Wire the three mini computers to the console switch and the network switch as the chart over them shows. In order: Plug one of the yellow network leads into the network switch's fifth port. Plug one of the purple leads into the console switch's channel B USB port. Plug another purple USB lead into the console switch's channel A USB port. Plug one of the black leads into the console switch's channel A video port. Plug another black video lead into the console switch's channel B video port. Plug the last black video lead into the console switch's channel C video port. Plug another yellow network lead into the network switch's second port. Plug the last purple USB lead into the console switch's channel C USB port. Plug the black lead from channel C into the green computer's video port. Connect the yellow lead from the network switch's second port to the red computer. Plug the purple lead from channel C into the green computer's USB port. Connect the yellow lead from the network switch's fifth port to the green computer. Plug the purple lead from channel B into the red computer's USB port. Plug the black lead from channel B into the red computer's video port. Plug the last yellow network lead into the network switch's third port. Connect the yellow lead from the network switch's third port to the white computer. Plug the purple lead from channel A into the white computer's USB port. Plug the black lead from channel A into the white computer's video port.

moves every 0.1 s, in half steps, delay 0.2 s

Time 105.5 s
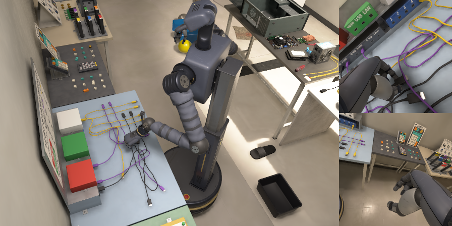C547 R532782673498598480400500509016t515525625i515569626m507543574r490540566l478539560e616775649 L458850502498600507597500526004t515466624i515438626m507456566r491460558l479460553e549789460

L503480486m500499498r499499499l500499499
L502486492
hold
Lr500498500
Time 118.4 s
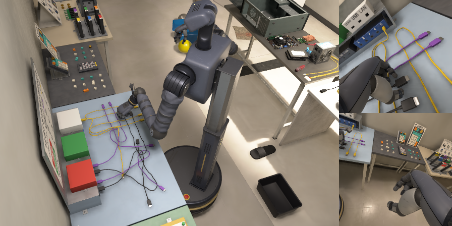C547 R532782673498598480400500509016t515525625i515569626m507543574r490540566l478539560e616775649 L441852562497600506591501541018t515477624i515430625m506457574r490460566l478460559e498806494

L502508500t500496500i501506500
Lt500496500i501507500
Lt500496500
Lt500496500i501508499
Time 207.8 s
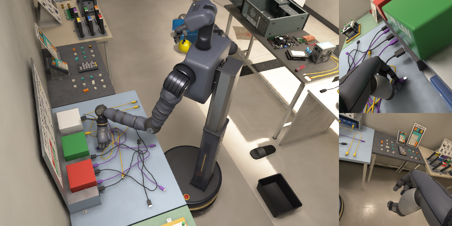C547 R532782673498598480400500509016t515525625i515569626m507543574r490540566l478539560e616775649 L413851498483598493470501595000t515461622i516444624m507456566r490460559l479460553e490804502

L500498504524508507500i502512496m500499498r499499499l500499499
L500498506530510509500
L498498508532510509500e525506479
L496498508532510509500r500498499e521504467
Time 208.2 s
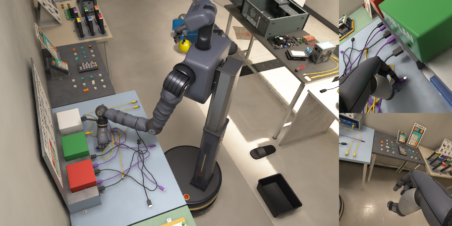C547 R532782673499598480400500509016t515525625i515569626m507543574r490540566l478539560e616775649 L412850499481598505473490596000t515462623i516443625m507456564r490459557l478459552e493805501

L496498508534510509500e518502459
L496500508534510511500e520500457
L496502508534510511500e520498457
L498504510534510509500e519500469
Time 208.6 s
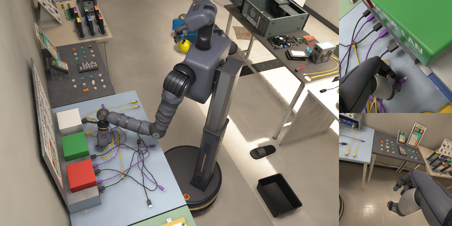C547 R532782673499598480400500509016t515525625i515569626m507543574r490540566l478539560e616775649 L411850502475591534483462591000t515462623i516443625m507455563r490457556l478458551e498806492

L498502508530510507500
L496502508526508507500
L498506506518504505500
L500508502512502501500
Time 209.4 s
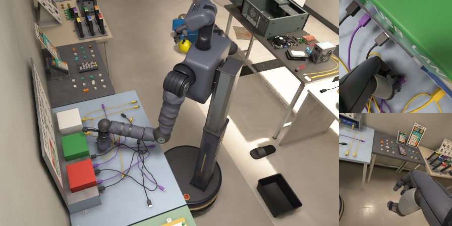C547 R532782673498598480400500509016t515525625i515569626m507543574r490540566l478539560e616775649 L410851506473573562495434575000t515462623i516443625m507455563r490457556l478458551e503806487

Lt501497499i501503499
Lt500501500i500499500
Lt500502500i499498500
Lt500503500i499497500
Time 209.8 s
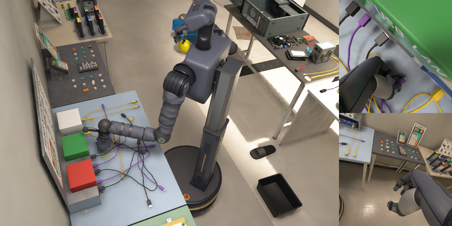C547 R532782673498598480400500509016t515525625i515569626m507543574r490540566l478539560e616775649 L410851506473573562495434575000t515463623i517443625m507455563r490457556l478458551e503806487

Lt500504500i499496500
Lt500507500i499493500m500502503r500502504l501502502
Lt500506501m500503505r500501503l500501503
Lm500501507r500502507l501502506
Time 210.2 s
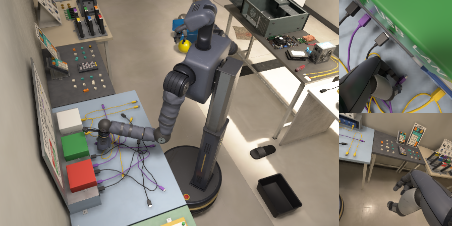C547 R532782673498598480400500509016t515525625i515569626m507543574r490540566l478539560e616775649 L410851506473574562495434575005t515467623i516439625m507455563r490457556l478458551e503806488

Li499495501r500500504
Lt500501500i499494501m500500504r500501503l500500503
L502500494m499500502r500500502l500500502
L506496490i499493501m499500502r500500502l500500502
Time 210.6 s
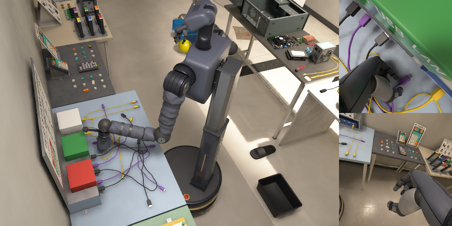C547 R532782673498598480400500509016t515525625i515569626m507543574r490540566l478539560e616775649 L410850506473573562495434575010t515472624i515437624m507457570r490459562l479461557e503806488

L508488490500500498500m500500502r500500502
L508480492496500498500i499495501m500500502r500500502
L506478500486498495500i500500501m500499502
L506482506476496489500i500503500r500501501
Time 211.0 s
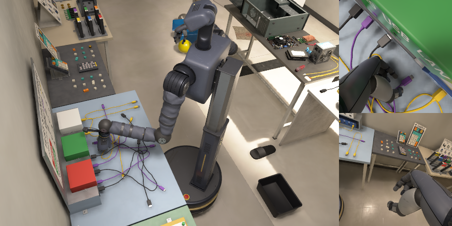C547 R532782673498598480400500509016t515525625i515569626m507543574r490540566l478539560e616775649 L411849504473574562494435575013t515473624i515431625m506457573r490459564l478461559e503806487

L504486510469494487500
L507488512469494487500i500503499
L507488512469496487500
L506488510469496487500
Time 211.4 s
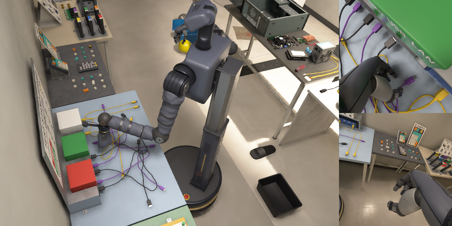C547 R532782673498598480400500509016t515525625i515569626m507543574r490540566l478539560e616775649 L413845505477586546487451586013t515473624i515432626m506457574r490460566l479461559e499805489

L506488508467496487500
L504488510467498487500
L502490510470498489500
L502490508474496489500e491500566
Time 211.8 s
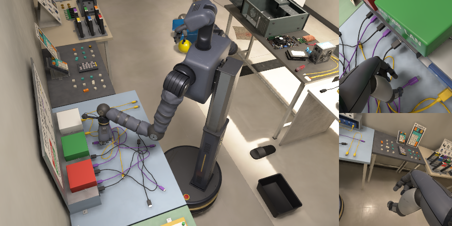C547 R532782673498598480400500509016t515525625i515569626m507543574r490540566l478539560e616775649 L415843506484596524481474595012t515473624i515433625m506456574r490460566l479461559e492804493

L504492506478496491500e503504582
L508496510482498491500e505500566
L506498506486500495500e502498542
L502498504490500496500
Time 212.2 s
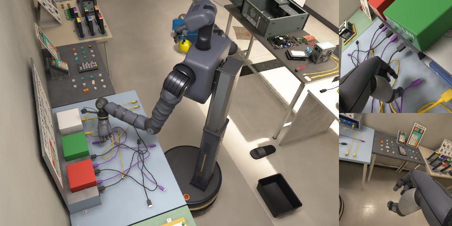C547 R532782673499598480400500509016t515525625i515569626m507543574r490540566l478539560e616775649 L416841507491599505478493597012t515473624i515433625m506456574r490460566l479461559e490804506

hold
Le500500508
hold
hold
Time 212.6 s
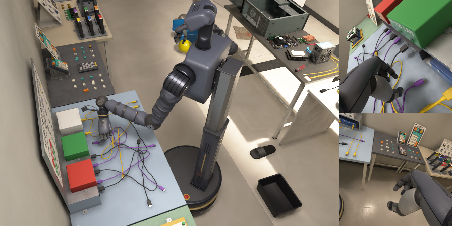C547 R532782673498598480400500509016t515525625i515569626m507543574r490540566l478539560e616775649 L417841507494600499478500598012t515473624i515433625m506456574r490460566l479461559e490803509

L488502497498500504500t500497500i500503500
L474506491494502510500t500496500i500504500
L466508489493502512500i500504500
L466512491495502512500t500499500i500502500
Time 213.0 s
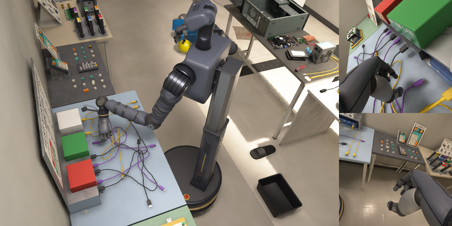C547 R532782673498598480400500509016t515525625i515569626m507543574r490540566l478539560e616775649 L415841507491600498478500598011t515471624i515435625m506456574r490460566l479461559e490803509

L476516497496502508500t501494498i501506498m500500498r500500499l500500499
L490518498498500504500t500499500i500502500m500500499r500499500l500501500
L498512500t500494499i501506499m500500499r500500499l500500499
Lt501491497i502510497m500500497r500500497l501500497
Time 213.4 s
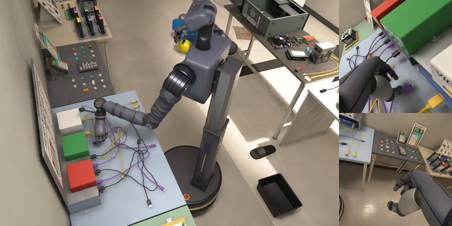C547 R532782673498598480400500509016t515525625i515569626m507543574r490540566l478539560e616775649 L409844505485599494479503598003t515467623i516440624m506456573r490460566l478461559e488802509

Lt500501501i500498501m500500501r500500501l501500501
hold
Lt499510502i498489502r500500502l500500502
hold
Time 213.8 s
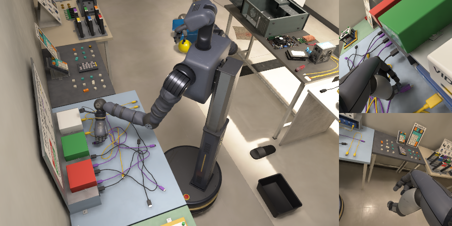C547 R532782673498598480400500509016t515525625i515569626m507543574r490540566l478539560e616775649 L408845505484599494479503598000t516463623i517444624m506457573r490460565l479461558e488802509

Lt500504500
hold
hold
L498504500500502500500
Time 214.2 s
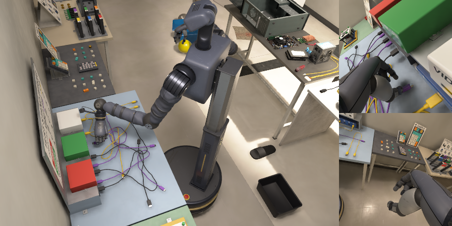C547 R532782673498598480400500509016t515525625i515569626m507543574r490540566l478539560e616775649 L408845505484599494479503598010t515471624i515436625m506456574r490460566l479461559e488802509

hold
L500504498
hold
hold
hold
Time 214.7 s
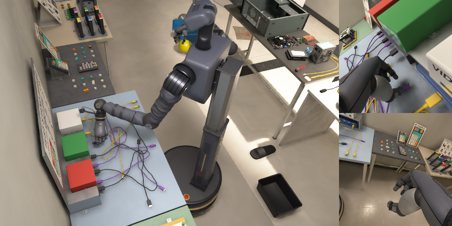C547 R532782673498598480400500509016t515525625i515569626m507543574r490540566l478539560e616775649 L408846505484599494480503598010t515471624i515436625m506456574r490460566l479461559e488803509

L500500500498500502500t500498500i500502500
L500502498t501493498i501507498m500500498r500500498l500500499
Lt500497500i500502500m499500500r499500500l500500501
L500504500t501493498i501506498m500500499r500500499l500500499
Lt500501501i500499501m500500501r500500501l500500501
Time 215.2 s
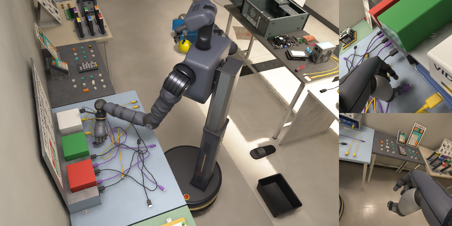C547 R532782673498598480400500509016t515525625i515569626m507543574r490540566l478539560e616775649 L408846505483598493480503598004t516467623i516440624m506456573r490460565l479461559e488803509

Lt500496499i500504499m500500499r500500499l500500499
Lt499503501i499497501m500500501r500500501l500500501
Lt499504501i499497501
Li499495501
hold
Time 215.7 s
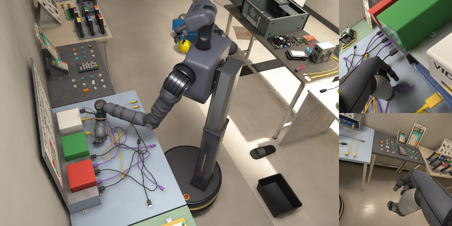C547 R532782673498598480400500509016t515525625i515569626m507543574r490540566l478539560e616775649 L408847505483598493480503598002t515465623i516441624m506456573r490460566l478461559e488803509

hold
L500502500502498498500t500501500
hold
hold
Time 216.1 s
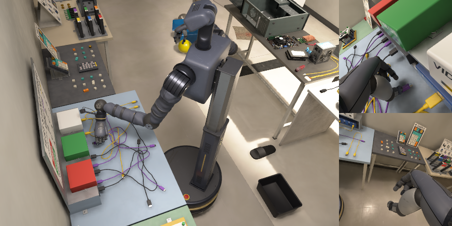C547 R532782673498598480400500509016t515525625i515569626m507543574r490540566l478539560e616775649 L408847505483598493480503598007t515469624i515437625m506456574r490460566l478461560e488803509

hold
Lt500499500i503501500
hold
Li503501500
Li503500500
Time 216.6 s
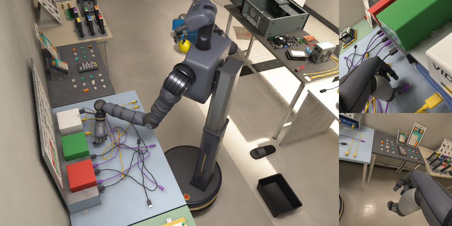C547 R532782673498598480400500509016t515525625i515569626m507543574r490540566l478539560e616775649 L408847505484599494479503598007t515469624i517437625m506456574r490460566l478461560e488802509

Li503500500
L502500498
hold
hold
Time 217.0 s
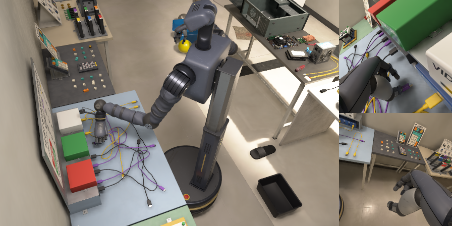C547 R532782673498598480400500509016t515525625i515569626m507543574r490540566l478539560e616775649 L408847505484599494479503598007t515469624i521438625m506456574r490460566l478461560e488803509

hold
Li494497500
Lt501495499i495501499m500500499r500500499l501500499
Lt500501500i495500500m500501500r500500499l501500500
L498500502t501497499i499502499m500500499
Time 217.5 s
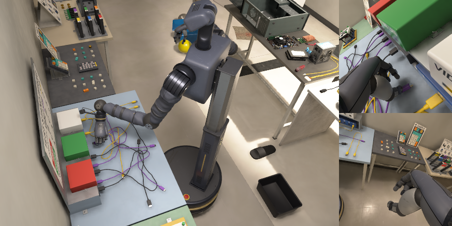C547 R532782673498598480400500509016t515525625i515569626m507543574r490540566l478539560e616775649 L408847505484599494479503598006t515468624i517437625m506456574r490460566l478461560e488803509

Lt500503501i499500501m500500501r500500501
L500500500500502500500
L500500500
hold
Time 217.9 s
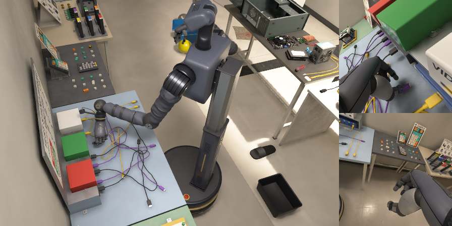C547 R532782673498598480400500509016t515525625i515569626m507543574r490540566l478539560e616775649 L408847505484599494479503598007t515469624i515437626m506457574r490460566l479461560e488803509

L500500500
Lt500498500i500501500
hold
L502500500500498502500
L502502500
L500504500
L500504500
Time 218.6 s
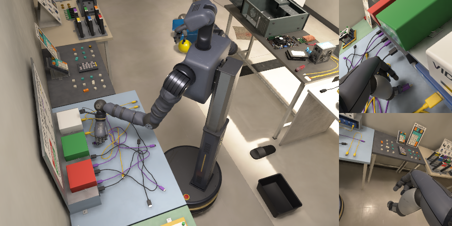C547 R532782673498598480400500509016t515525625i515569626m507543574r490540566l478539560e616775649 L408847505483598494479502598005t515468625i515438626m506457575r490460566l479461560e488803509

L498504502
L498504506
L498506508
L496508510t500500499
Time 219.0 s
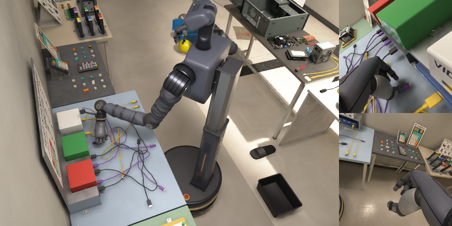C547 R532782673498598480400500509016t515525625i515569626m507543574r490540566l478539560e616775649 L408848506483598494479502598005t515468625i515438626m506457575r490460566l479461560e488802510

L496508510
L498508508
L498508508t500501500
L498506508
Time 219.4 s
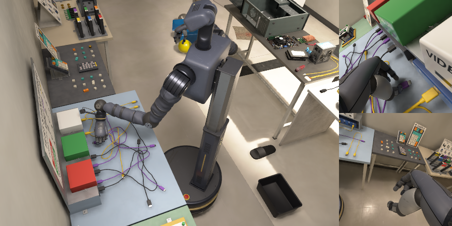C547 R532782673498598480400500509016t515525625i515569626m507543574r490540566l478539560e616775649 L408850508483598494479502598005t515467624i515438626m506457575r490460566l479461560e487802511

L498506508
L498506506
L498506504
L498506502
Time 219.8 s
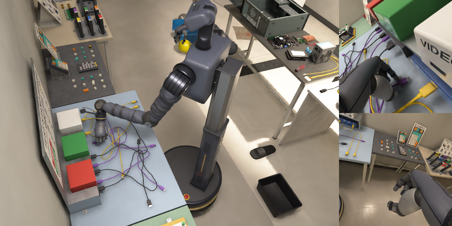C547 R532782673498598480400500509016t515525625i515569626m507543574r490540566l478539560e616775649 L407851509483598494479502598005t515468624i515438626m506457575r490460566l479461560e487802512

L500506500
L500506500
L500508500
Lt500500501
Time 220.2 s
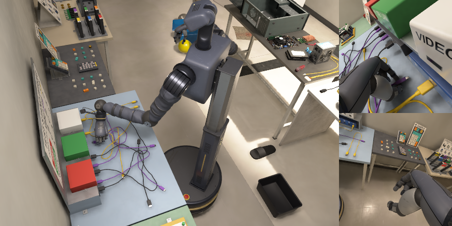C547 R532782673498598480400500509016t515525625i515569626m507543574r490540566l478539560e616775649 L407852510483598494479502598005t515468624i515438626m506457575r490460566l479461560e486801513

hold
hold
Lt500502501
hold
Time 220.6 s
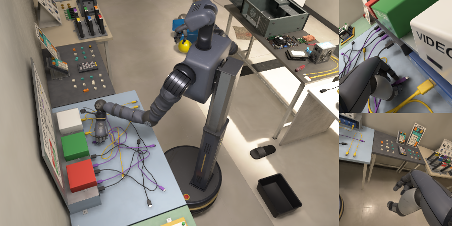C547 R532782673498598480400500509016t515525625i515569626m507543574r490540566l478539560e616775649 L407852510483598494479502598004t515467624i515438626m506457575r490460566l479461560e486801513

L502504496
L502496496
L500486496t499503500
L500476496t499501500
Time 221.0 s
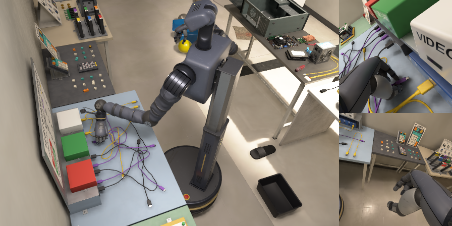C547 R532782673498598480400500509016t515525625i515569626m507543574r490540566l478539560e616775649 L407852510483598494479502598005t516467625i515438626m506457575r490460566l479461560e487802513

L502472496t500500499
L502476496t500499500
L502484496
Lt500499500
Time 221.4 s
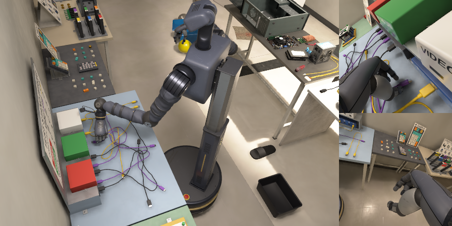C547 R532782673499598480400500509016t515525625i515569626m507543574r490540566l478539560e616775649 L407848509483598494479502598006t515469625i515438626m506457575r490460566l479461560e487802512

hold
hold
hold
Lt500495500i501507500
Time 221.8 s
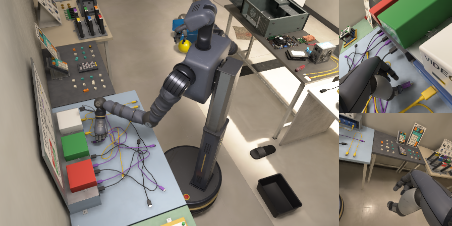C547 R532782673498598480400500509016t515525625i515569626m507543574r490540566l478539560e616775649 L408846509483598494479502598005t515468625i515438626m506457575r490460566l479461560e487802512

hold
Lt500495500i501507500
Lt500495500i501507499
Lt500495500
L500500498t500495500
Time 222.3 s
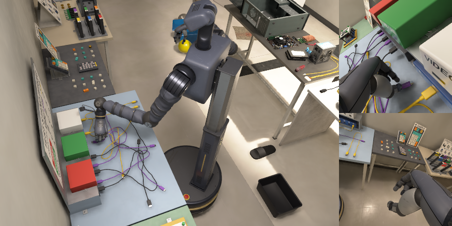C547 R532782673498598480400500509016t515525625i515569626m507543574r490540566l478539560e616775649 L408846509483598494479502598000t515462625i516446626m506457575r490460566l479461560e487802512

Lt500496499i500505499m500500499r500500499l500500499
Lt500495498i501506498m500500497r500500497l500500498
Lt500495498l500500497
Lt500495498i500503499m500500497r500500497
